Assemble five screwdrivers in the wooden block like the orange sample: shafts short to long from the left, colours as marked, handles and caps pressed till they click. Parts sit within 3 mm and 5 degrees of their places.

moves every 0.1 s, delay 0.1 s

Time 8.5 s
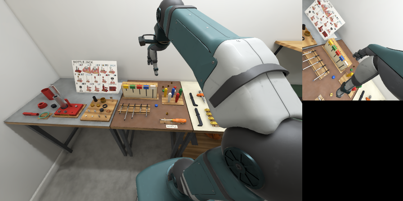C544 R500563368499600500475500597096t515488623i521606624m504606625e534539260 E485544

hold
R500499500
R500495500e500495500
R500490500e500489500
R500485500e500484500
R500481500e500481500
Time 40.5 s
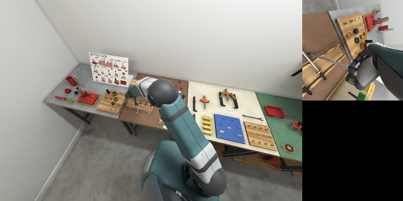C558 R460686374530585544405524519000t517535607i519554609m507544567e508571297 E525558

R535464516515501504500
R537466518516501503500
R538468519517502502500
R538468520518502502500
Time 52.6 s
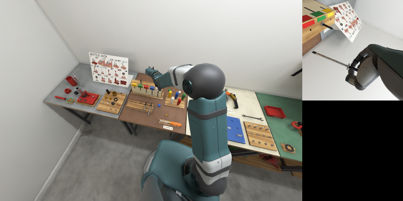C558 R502642406533537587407496537000t518535606i519555608m507544569e531556294 E525558

R500520501493502503500
R501518503494502502500
R501515503495501502500
R501508501
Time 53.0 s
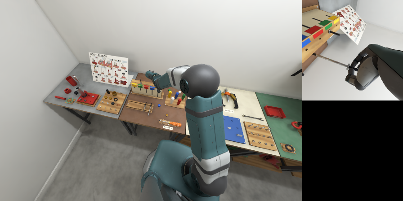C558 R502650406533547582408496539000t518535606i519555608m507544569e530559297 E525558

hold
R500499500500500500500
R500499500
hold
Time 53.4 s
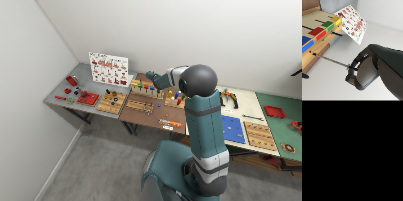C558 R503652407534548581408496540000t518535606i519555608m507544569e530559298 E525558

R500500500499501501500
R500501500498501502500
R500503500498501501500
R500505500
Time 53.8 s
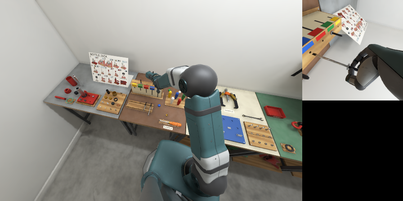C558 R502652407533550580409496541000t518535606i519555608m507544569e530559298 E525558

R500506500
R500505500
R500503500
hold
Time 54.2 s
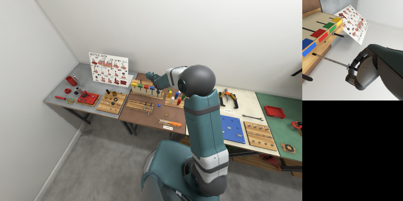C558 R502655407534551579409496541000t518535606i519555608m507544569e530560299 E525558

hold
hold
R500505499
R500513499
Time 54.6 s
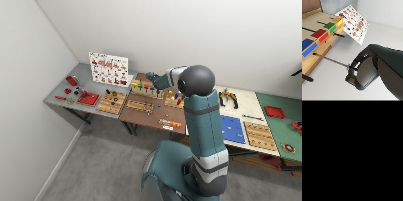C558 R502655407534551579409496541000t518535606i519555608m507544569e530560299 E525558

R500521500
R500527501
R500531500501500500500
R500532499
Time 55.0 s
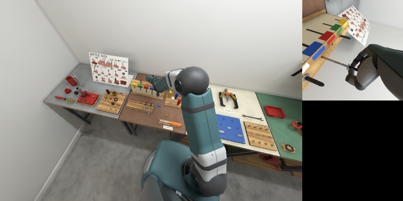C558 R502663407534551579409496541000t518535606i519555608m507544569e529565303 E525558

R500531499
R500529500
R500523500
R500516500
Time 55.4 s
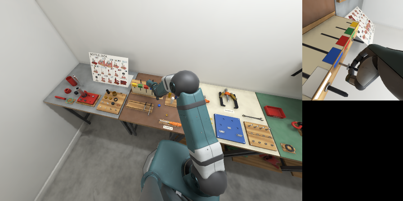C558 R503677407534550580409496541000t518535606i519555608m507544569e527575309 E525558

R500508499t500501500i500499500
Rt500499500i500501500
Rt500496501i500503500
Rt500494500i499506499
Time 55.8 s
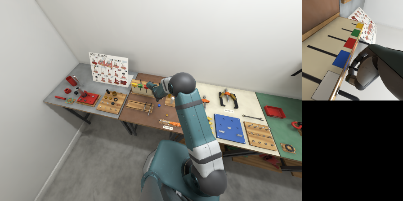C558 R503682407533550580409496541000t518534607i519555608m507544569e526578311 E525558

Rt500494500i499508500m500500502
Rt500499500i499506500
Rt500501500m500500502
Rm500500502
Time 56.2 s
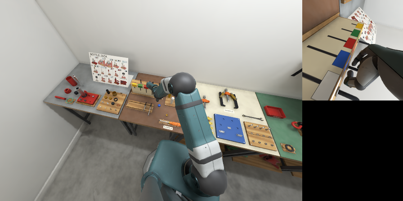C558 R502682407533550580409496541009t518529607i518563608m507544571e526578311 E525558

Rm500500502
Rm500500502
Rm500500502
Rm499500502
R500499499m499500502
R497491491500499500500
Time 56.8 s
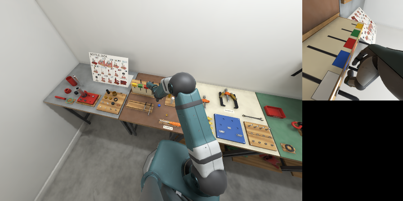C558 R503681407533550580409496541008t518530607i518564608m506543574e526578311 E525558

R492484481499498500500
R485489470494496499500
R480502463488495498500
R479512464485496497500m500500499
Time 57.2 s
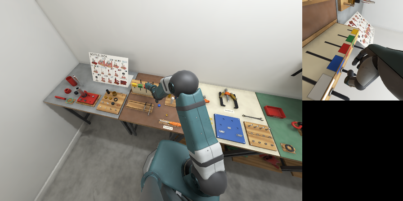C558 R499677399531553579408498538008t518530607i518564608m506543575e525571306 E525558

R480518468483496496500t500501499i500499499
R481520470482497495500t500501500i500499500
R482520473482497495500i500499500
R482521473482497495500
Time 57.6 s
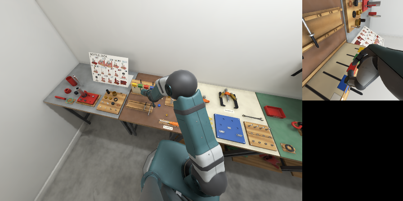C558 R490685383530569566406512531008t518531606i518564608m506543574e521567301 E525558

R481523473483498494500
R481525473484497494500
R483528473485497494500
R488527480489499495500
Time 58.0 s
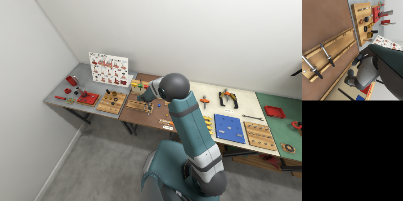C558 R483696371535581548406527522007t518531607i518563608m506543574e515570301 E525558

R494522489493500497500
R497512495
R498504498499500500500
hold
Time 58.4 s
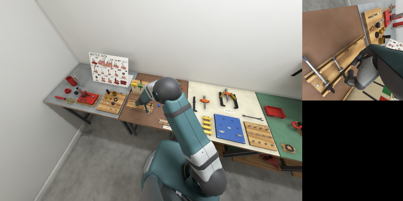C558 R480705365538584539408534517007t518531607i518563608m506543574e511575302 E525558

hold
R504509504500501500500
R509518508500503500500
R510521510500503500500
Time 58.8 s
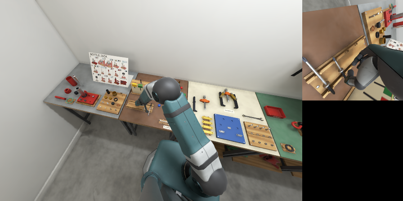C558 R481708366539584538408534519007t518531607i518563608m506543574e511579305 E525558

R509519509500503500500
R508515506
R506511505500501500500
R503506503
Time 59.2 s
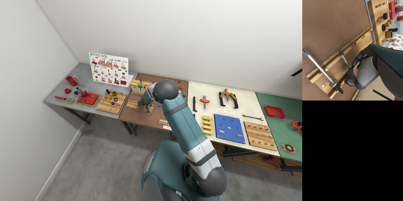C558 R484715369540584536409534522007t518531607i518563608m506543574e511584308 E525558

hold
hold
Rt500504500i501495500
hold
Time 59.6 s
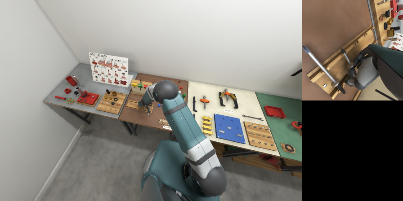C558 R485717370540584536409534522007t518531607i518563608m506543574e511585309 E525558

Ri501495500
Rt500502500i500495500
Rt500502500i500495500
Rt500497500i500495500
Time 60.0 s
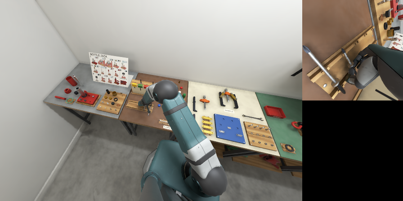C558 R485717370540584536409534522000t518535607i519557608m506543574e511585309 E525558

Rt500498499i500499499
Rt500502498i500498498m500501499
Ri501497497m501500497
hold
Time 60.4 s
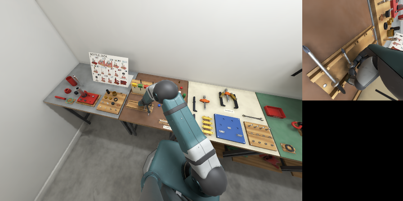C558 R485717370540584536409534522000t518535606i519555608m506543573e512585309 E525558

Rt500503499m500500497
Ri500497499m500500497
Rm500500497
R499496500m500500497
R496489501t500502499m500500497
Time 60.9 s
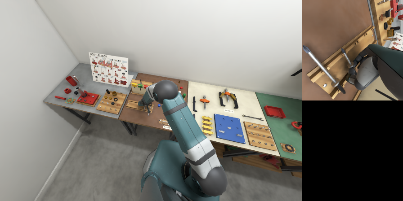C558 R485717370540584536409534522000t518536606i519554608m507543569e511585309 E525558

R494478499502498501500m500501498
R493465496504497501500
R492458498508496502500t500501499i500498499m500500501
R492457507512495504500
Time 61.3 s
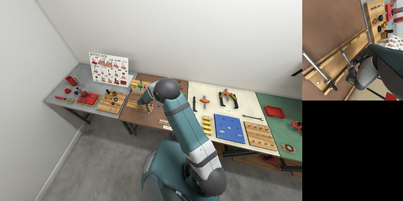C558 R482705370538583541407532520000t517535606i519554608m507544566e513575303 E525558

R492460516515494504500
R492466522516495504500m500500501
R492471524517495504500
R492474525517495504500
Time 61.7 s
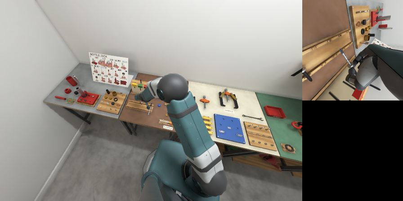C558 R478690376530575559405523519000t517535606i519554608m507544567e515569299 E525558

R492476524517496503500
R492477524518496503500
R492478524518497503500
R492478524518497503500
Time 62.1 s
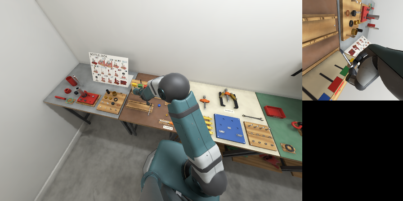C558 R474678388522558579402513518000t517535606i519554608m507544567e515568300 E525558

R492479524518497502500
R491479526518498502500
R490479528518498502500
R488478531518499502500
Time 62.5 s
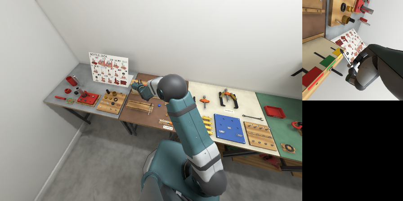C558 R470666401517532593401504516000t517535606i519554608m507544567e514574304 E525558

R487480534517499502500
R485482538516500502500
R485486536513500501500
R487492528508500501500
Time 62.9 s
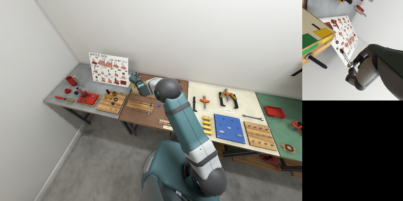C558 R464658415516511598401498516000t517535606i519554608m507544567e512582308 E525558

R491496517504500501500
R496498507
hold
hold
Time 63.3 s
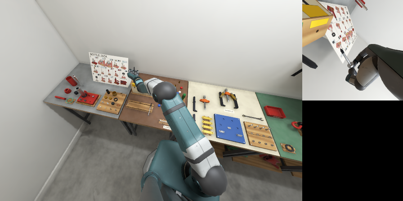C558 R461655424516504599401496516000t517535606i519554608m507544567e511590310 E525558

hold
hold
R500512500501500499500
R500524500
R500530500501500499500
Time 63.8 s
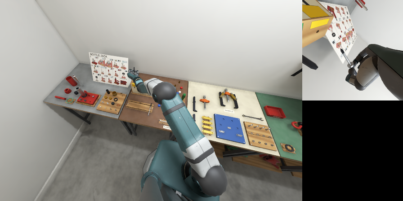C558 R461657424516503599401497516000t517535606i519554608m507544567e511592311 E525558

R500527500
R500521499501500499500
R500513500
R500507500
